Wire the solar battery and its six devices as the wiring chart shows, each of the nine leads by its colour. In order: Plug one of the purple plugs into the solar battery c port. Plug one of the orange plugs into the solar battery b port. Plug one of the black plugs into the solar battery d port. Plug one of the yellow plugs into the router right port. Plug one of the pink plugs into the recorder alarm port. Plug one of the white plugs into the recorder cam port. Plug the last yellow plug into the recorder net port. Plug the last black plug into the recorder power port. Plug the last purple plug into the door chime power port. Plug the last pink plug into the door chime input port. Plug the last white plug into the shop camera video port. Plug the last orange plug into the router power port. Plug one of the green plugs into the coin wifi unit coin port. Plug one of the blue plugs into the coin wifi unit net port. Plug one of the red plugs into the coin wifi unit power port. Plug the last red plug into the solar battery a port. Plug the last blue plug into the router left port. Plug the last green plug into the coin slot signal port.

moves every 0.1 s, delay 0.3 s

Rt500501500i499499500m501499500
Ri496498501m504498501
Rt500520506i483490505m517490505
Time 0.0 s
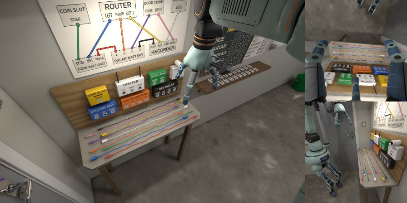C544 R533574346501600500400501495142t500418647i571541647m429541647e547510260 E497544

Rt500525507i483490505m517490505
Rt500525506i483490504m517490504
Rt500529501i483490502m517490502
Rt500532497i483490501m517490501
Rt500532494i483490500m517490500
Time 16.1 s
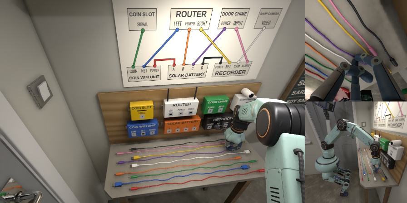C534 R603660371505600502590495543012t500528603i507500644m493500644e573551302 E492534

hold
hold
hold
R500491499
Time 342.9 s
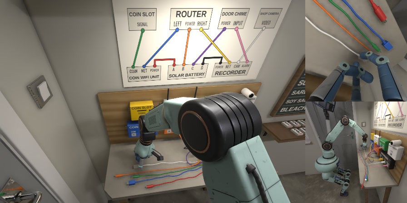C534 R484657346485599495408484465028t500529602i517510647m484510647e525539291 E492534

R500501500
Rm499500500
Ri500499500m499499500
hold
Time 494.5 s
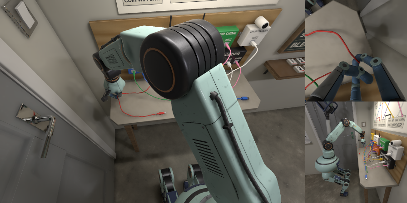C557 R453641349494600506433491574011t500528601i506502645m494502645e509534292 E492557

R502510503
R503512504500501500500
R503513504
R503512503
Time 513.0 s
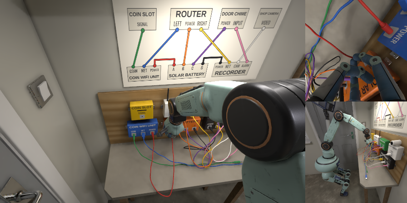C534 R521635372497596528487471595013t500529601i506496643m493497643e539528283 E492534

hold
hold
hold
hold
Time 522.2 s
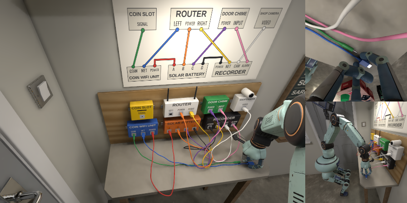C534 R615660348505600501599495514026t500529602i515509647m485508646e577541292 E492534

Ri488495494m512495495
Ri486496492m514496493
Rt500499498i483498491m517498490
Ri481500490m519500490
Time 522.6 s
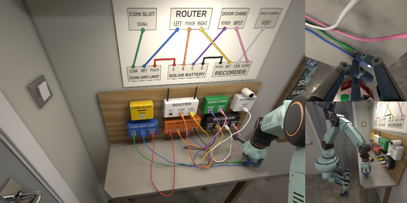C534 R615660348505600501599495514013t500529602i507502644m493502644e577541292 E492534

Rt500499498i480502489m520502489
hold
hold
hold
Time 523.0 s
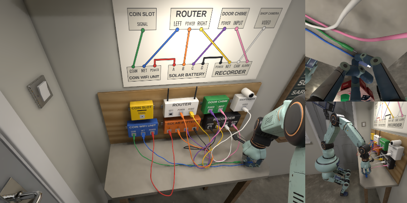C534 R615660348505600501599495514011t500528601i507501644m494501644e577541292 E492534

hold
R500492497
R500484491
R497479480500499500500
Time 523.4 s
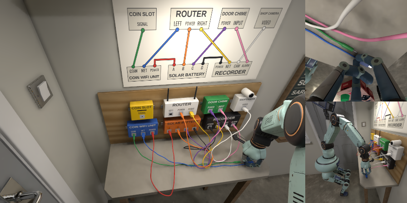C534 R615660348505600501599495514012t500527600i507504645m494504645e577541292 E492534

R492480469500498500500
R484484462500496500500
R477488459499494500500
R470490460499491500500
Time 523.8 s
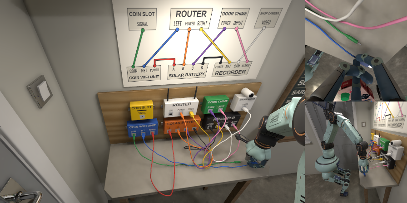C534 R614653342505600501599495515012t500527600i507504645m494504645e575536287 E492534

R465490464499489500500
R460489470499486500500
R458488477499484501500
R458487484499483501500
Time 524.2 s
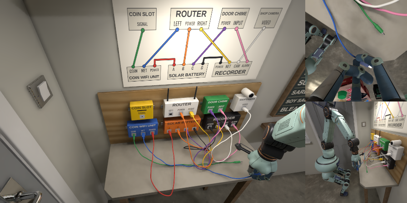C534 R603648324505600502596494526012t500527600i507504645m494504645e567524275 E492534

R458487488500481501500
R459487492500481501500
R460485495499482501500
R462483498499482501500
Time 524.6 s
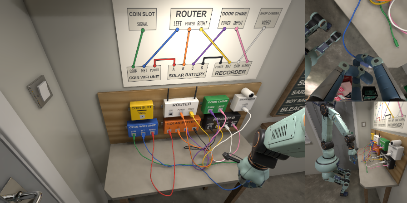C534 R586642315505600503587494549012t500527600i507504645m494504645e556516263 E492534

R463481501500481501500
R465479504500481501500
R467478507499482501500
R468476509499482500500
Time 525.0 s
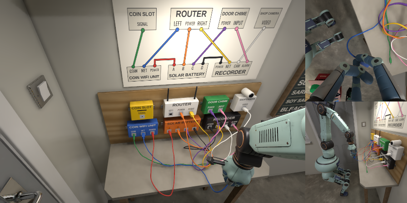C534 R568636313504600504570494571012t500527600i507504645m494504645e550512252 E492534

R468475510500482501500
R469476511500482501500
R470476514500482501500
R471475519500482501500
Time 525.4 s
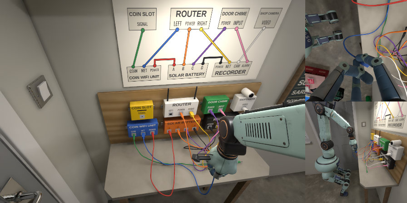C534 R554625315503600505548494588012t500527600i507504645m494504645e548511244 E492534

R472476524500482501500
R473476530500482501500
R475477535499483501500
R476479539498484500500
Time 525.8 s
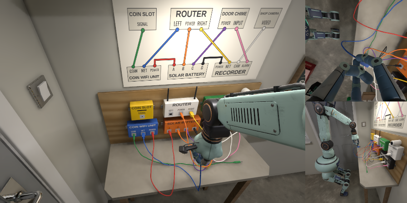C534 R541614322501600505522494597012t500527600i506504645m494504645e548510243 E492534

R476481541496486500500
R478484543493490500500
R480488545491494500500
R485495543492497500500
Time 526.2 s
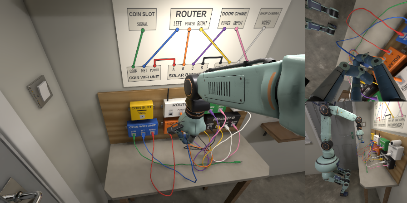C534 R530604338501600503497497600012t500527600i506504645m494504645e546513253 E492534

R488499540495499500500
R492501531498500500500
R495501523
R498501513
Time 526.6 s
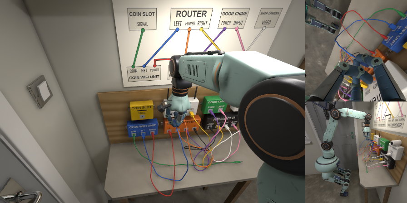C534 R522600356501600491489509599012t500527600i506504645m494504645e541523276 E492534

hold
R500500500
hold
hold
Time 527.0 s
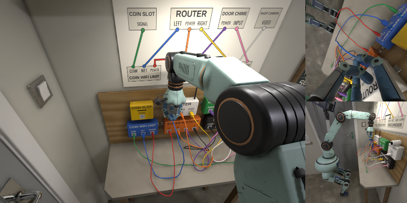C534 R520600364501599490489511599012t500527600i506504645m494504645e538532286 E492534

R501501501
R502504502501499501500
R502506502502498502500
R503506501502498502500
R503505502502498502500
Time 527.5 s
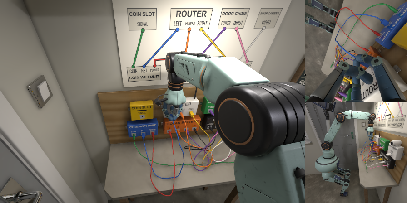C534 R520601365501600490489510599012t500527600i506504645m494504645e539531287 E492534

R502504504
R501503503
hold
R500500500
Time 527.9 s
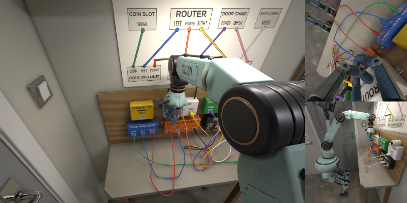C534 R521603366498600493485507599012t500527600i506504645m494504645e540531286 E492534

hold
hold
R501502501500500498500
R502504502500500497500
R501503502
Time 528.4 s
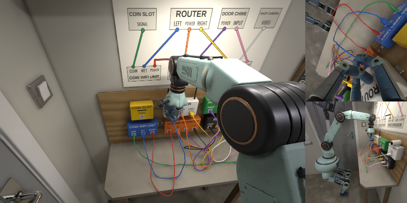C534 R521604366498600493485507599012t500527600i506504645m494504645e540531286 E492534

R500501502
R500500502
R500500503
R500500503
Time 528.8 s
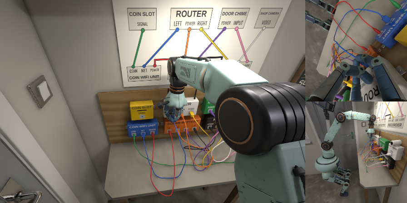C534 R522605367501600493486507599012t500527600i506504645m494504645e539532287 E492534

R499500502
R499500502
hold
hold
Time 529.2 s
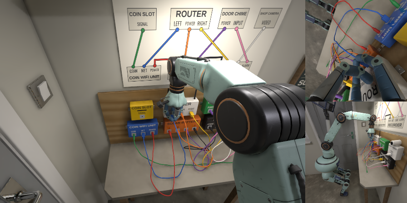C534 R521605368501600493486507599012t500527600i506504645m494504645e539533288 E492534

hold
R500500501501500500500
R500500502504500500500
R500500502507500501500
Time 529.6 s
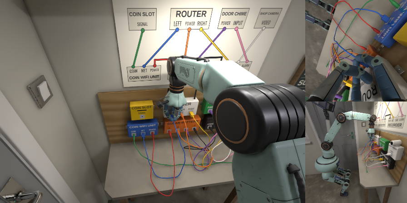C534 R521605368501600493486507599012t500527600i506504645m494504645e539533289 E492534

R500500502509501501500
R500499502511501501500
R500499501513500502500
R500499501515500502500
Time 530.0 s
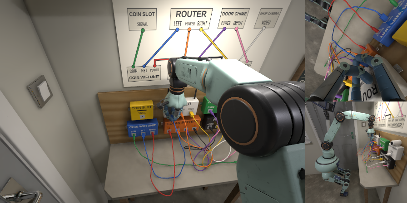C534 R521605369500600499486501599011t500527600i507503645m494503645e539531286 E492534

R500499500516500502500t500501501i492497495m507498495
R500499501515501502500t500501502i487496492m510497493
R500499501510501501500i483497490m513497492
Ri482500489m518499489
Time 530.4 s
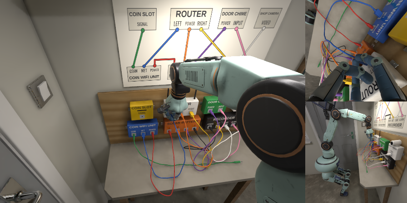C534 R521605369498598518486481597011t500528600i507502645m494502645e541524277 E492534

Rt500499498i480502489m519502489
Rm520502489
hold
R500499503
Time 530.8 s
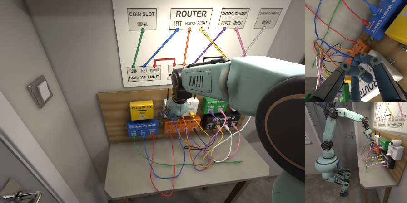C534 R521605369497595530487470595012t500528601i507499644m493499644e542520270 E492534

R499500505
R499500506
R499500507
R499499508
R499499509
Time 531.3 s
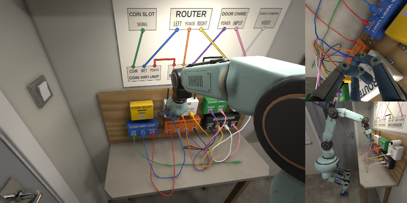C534 R521605370497596529487470595011t500527600i506499643m493499643e542520271 E492534

R499500510
R499500511
R498500510
R498499509
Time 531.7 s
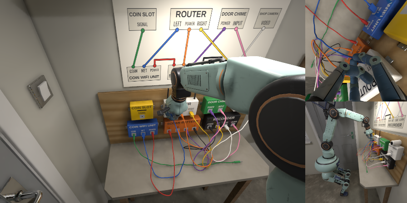C534 R521605372497596529487471595013t500527600i506495642m493495642e542521273 E492534

R499500509
hold
hold
hold
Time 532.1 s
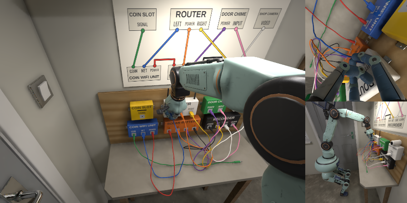C534 R520605374497596529487471595015t500527600i507492641m493493641e541522275 E492534

R501500501
R501500496
R502500492
R502499491
R501499494
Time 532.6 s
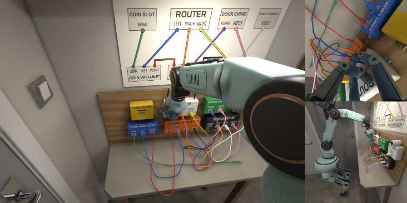C534 R520605373497596529487471595014t500527600i507493642m494494642e542522274 E492534

hold
hold
hold
Rt500500501i507504500m493504500
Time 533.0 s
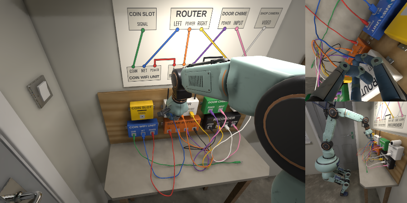C534 R521605370496595530487470595012t500527600i507503644m494503645e542520270 E492534

hold
Rt500501502i507504500m493504500
Rt500501502i508504500m491504500
Ri506503501m495503501
Rt500500498i503502502m497502502
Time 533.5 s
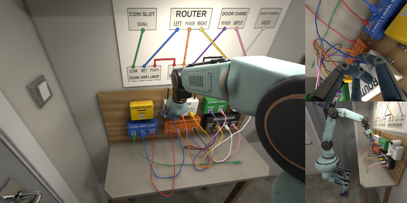C534 R521605370496595530487470595019t500528600i511506644m489506644e542520270 E492534

hold
Rt500499498
Ri499500501m501500501
hold
Rt500500501
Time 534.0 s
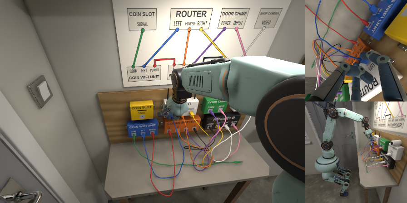C534 R521605370496595530487470595029t500528600i517509646m483510646e542520270 E492534

hold
R500499499t500501502
R501492496t500501502
R503485492
R513484487499504501500
R525487483498509501500
R536493481497513500500
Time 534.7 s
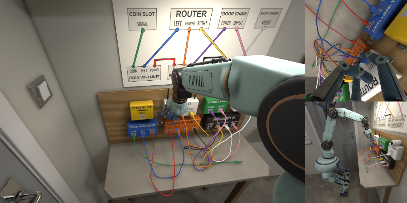C534 R521604369496595530487470595028t500528602i516509647m484510647e542519269 E492534

R542499479497515500500
R544502477497516500500
R542502475496516500500
R542502473496517500500
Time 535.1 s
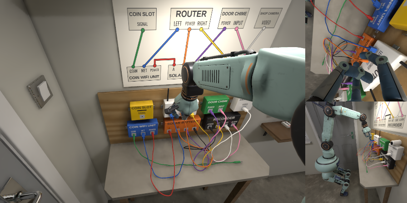C534 R531598362499596528499472596028t500529602i516509647m484510647e545516262 E492534

R543502473497517500500
R542503473497517500500
R542505474496517500500
R542510476496517501500
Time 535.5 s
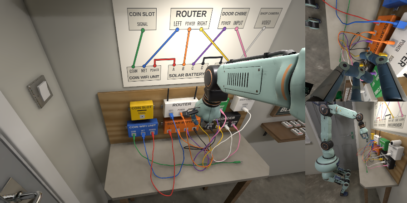C534 R550599351504597523523476595028t500529602i516509647m484510647e548513254 E492534

R541516478497517501500
R541520482497516501500
R541523486497517501500
R543525493497517501500
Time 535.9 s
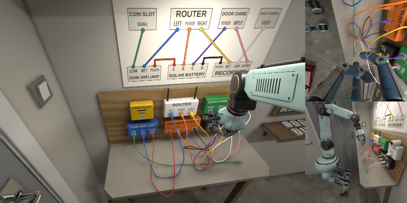C534 R569602340508598517546481587028t500529602i516509647m484510647e549512249 E492534

R541525501497517501500
R539527511497517501500
R534530520498517502500
R525535524498517502500
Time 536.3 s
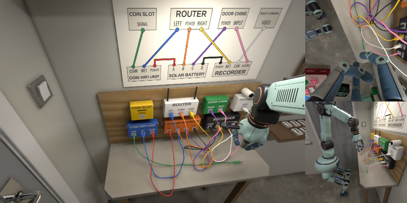C534 R587611334508599511567486573028t500529602i516509647m484510647e552513254 E492534

R516539525499516502500
R510540524499515501500
R506539522499514501500
R503532517500511501500
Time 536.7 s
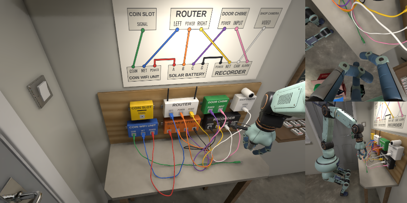C534 R601625341507600505584492553028t500529602i516509647m484510647e561521271 E492534

R502521511501508501500
R501510505
R500503501
R499500500500500500500
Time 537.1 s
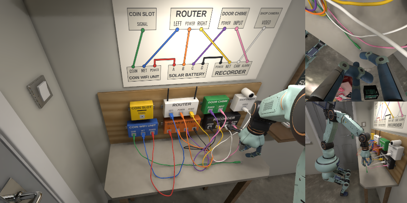C534 R605641350505600501593495535028t500529602i516509647m484510647e568531284 E492534

hold
R500500500
R500501499
R497508497500501500500
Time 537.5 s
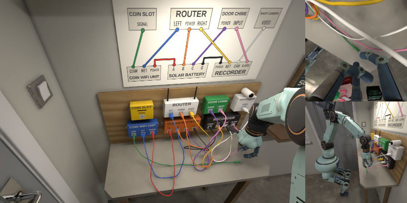C534 R605644351505600502595495532028t500529602i516509647m484510647e569533286 E492534

R494517495500502500500
R491524494500502500500
R491527495500502500500
R493525498500502500500
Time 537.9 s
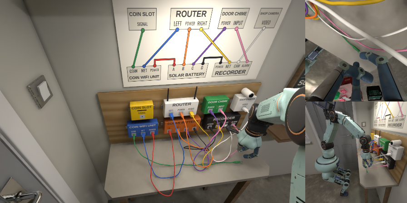C534 R604645351505600502595495531028t500529602i516509647m484510647e569533286 E492534

R496520502
R498515503
R499510502
R500505501
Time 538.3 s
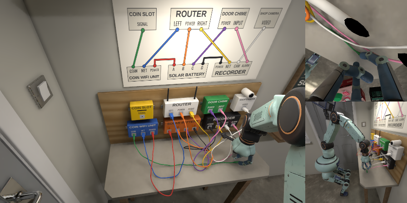C534 R601656349505600501596495528028t500529602i516509647m484510647e569536290 E492534

hold
Ri501501500
Rm499500500
Ri502502500
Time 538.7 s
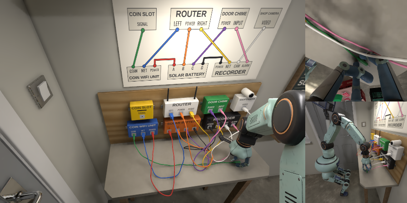C534 R600660350505600501596495528028t500529602i516509647m484510647e570538292 E492534

R500500501
R500498502
R500499502i500500501m500501501
Ri499499500
R500501500m501500500
hold
